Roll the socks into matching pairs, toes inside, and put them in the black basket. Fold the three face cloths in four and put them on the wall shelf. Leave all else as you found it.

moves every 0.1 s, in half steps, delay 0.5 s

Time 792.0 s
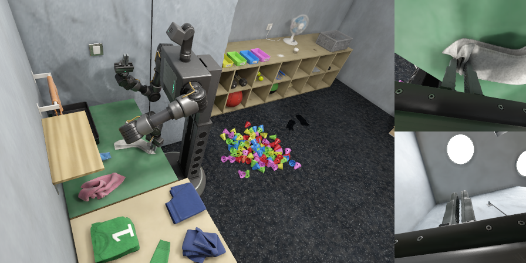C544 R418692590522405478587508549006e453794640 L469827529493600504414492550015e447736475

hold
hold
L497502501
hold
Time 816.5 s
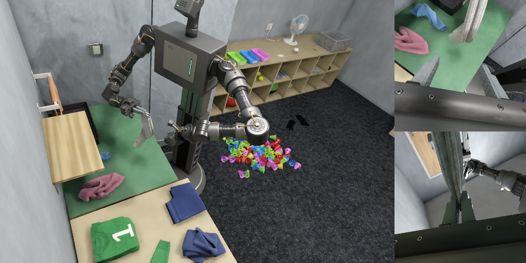C544 R460723501581480444557500582006e400742604 L487747480437564544557500582074e589679441

L501534498511498518500
L500522500507500512500
L500512500504500506500
hold
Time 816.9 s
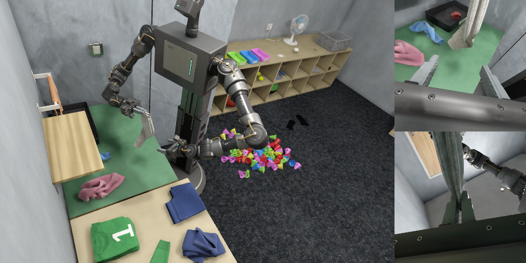C544 R460723501581480444557500582006e400742604 L487759479426541552557500582077e592693446

hold
hold
L496502505501496503500
L490506511502492505503
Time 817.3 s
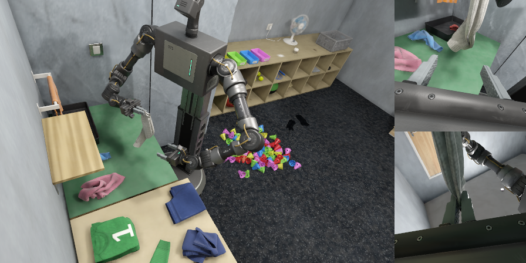C544 R460723501581480444557500582006e400742604 L488767479421527555557500582080e591702449

L485514524505488509500
L479518530507482514500
L473524538509476519500
L469526543510472522500
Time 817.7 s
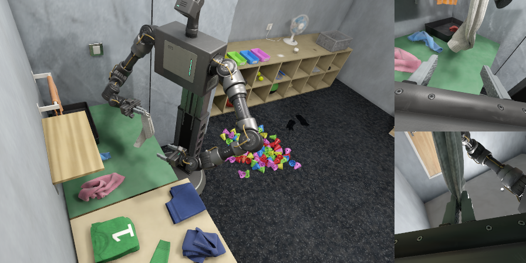C544 R460723501581480444557500582006e400742604 L488768479420525555557500582080e590703450

L468528545511470525500e489584561
L470528546511468525503
L470526546511470525500
L470522541509470524500
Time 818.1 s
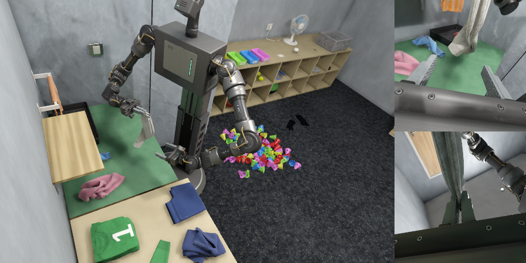C544 R460723501581480444557500582006e400742604 L484770483414517547548501587083e591709453

L470520537506472525500
L470518532504472524500
L462518529502472525500
L456518528502470525500
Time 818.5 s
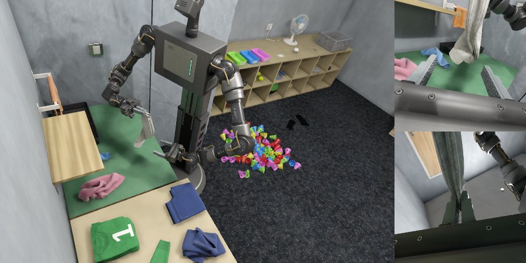C544 R460723501581480444557500582006e400742604 L478776492405500530530501595083e589725465

L454516523502470525500
L458514520502472523500
L466510515500480518500
L478508510501486512500
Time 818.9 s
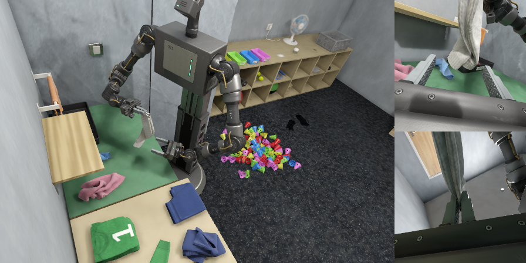C544 R460723501581480444557500582006e400742604 L472780499402482511511501599086e584741482

L489504504
hold
hold
hold
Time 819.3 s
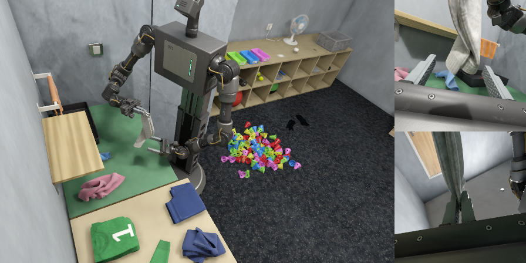C544 R460723501581480444557500582006e400742604 L463783503406466492492501600086e572753505

hold
hold
hold
hold
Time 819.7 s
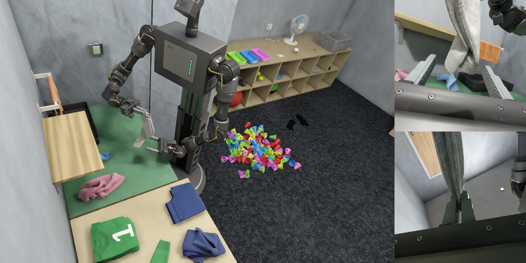C544 R460723501581480444557500582006e400742604 L461784504408463488487500599086e566756513

hold
hold
hold
hold
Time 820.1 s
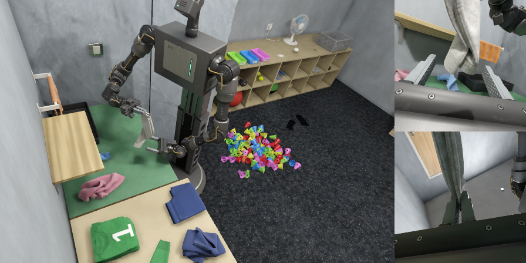C544 R460723501581480444557500582006e400742604 L461784504408463488487500599086e566756513

hold
L492498498500494500500
L481494498500488500500
L470490499500482500500
L463490498500478500500
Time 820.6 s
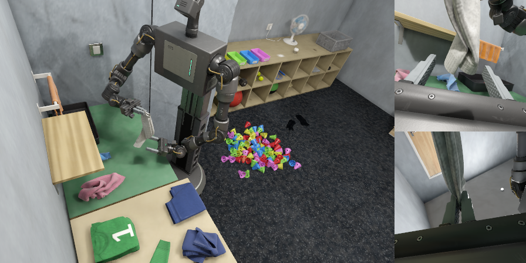C544 R460723501581480444557500582006e400742604 L461784504408463488488500599086e566756513

L463490494500480500500
L467488491500482500495
L472488489500486500500
L476490491500490500492
L480492491500494500500
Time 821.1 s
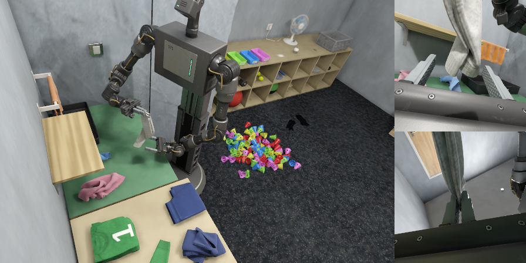C544 R460723501581480444557500582006e400742604 L458783504409463482481500598086e563756516

L485492493500496500500
L493496497
L498498499
hold
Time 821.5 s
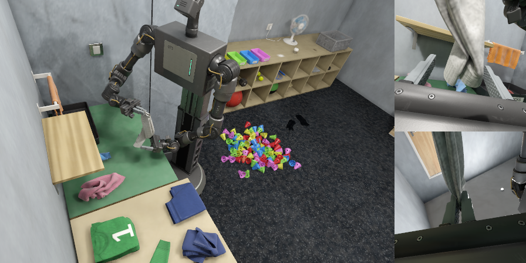C544 R460723501581480444557500582006e400742604 L452781503412462472469500595086e556757521

L500500500500500500460
L500500500500500500460
L500500500500500500460
L500500500500500500460
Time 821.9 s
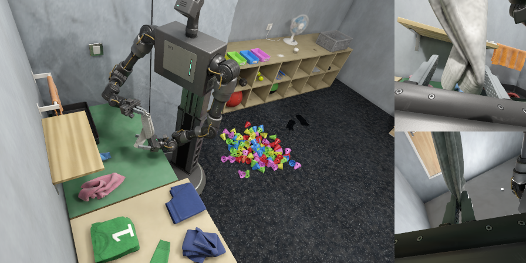C544 R460723501581480444557500582006e400742604 L448779501413463468465500594078e554757522

L500500500500500500462
hold
hold
hold
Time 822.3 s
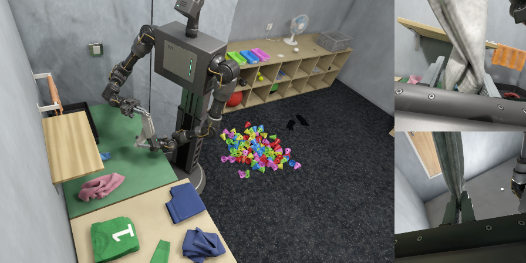C544 R460723501581480444557500582006e400742604 L448779501413463468465500594050e554757522

hold
hold
hold
hold
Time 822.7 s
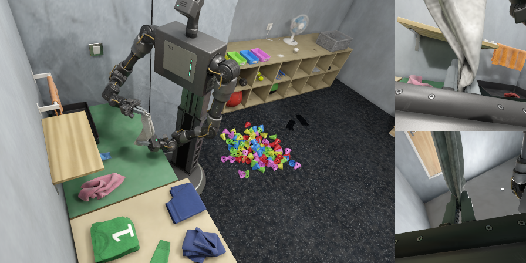C544 R460723501581480444557500582006e400742604 L448779501413463468465500594005e553757522

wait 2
L500500500500502500500
L500500500501506498500
R500502500501500503500 L501502503500510496500
R500504500 L501504503499516493500
R501506498503500504500 L501504503497522492500
R501508498503500504500 L501506503498526490500e521488432
R500508500504500506500 L502508505499528488500
R500508500504500506500 L501508507500532487500
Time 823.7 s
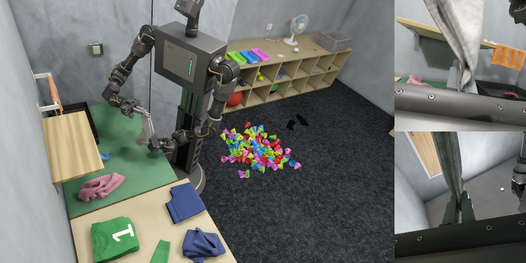C544 R460723501581480444557500582006e400742604 L448779501412463469467500594004e554757521

R500508500504500506500 L503510508498534486500
R502510501506500507500 L505508509498536486500
R500510500506500507500 L506510507498538486500
R500510500506500507500 L506510507496538485500
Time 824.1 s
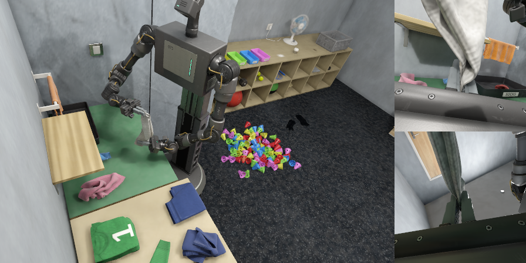C544 R460724501581482444557500582006e400742603 L448780502407468481479503598004e558756511

R500510500504500506500 L506510507497538483500
R500508500504500506500 L506510507499538484500
R500508500504500506500 L506508507498536486500
R500508500504500506500 L507510508498534486500
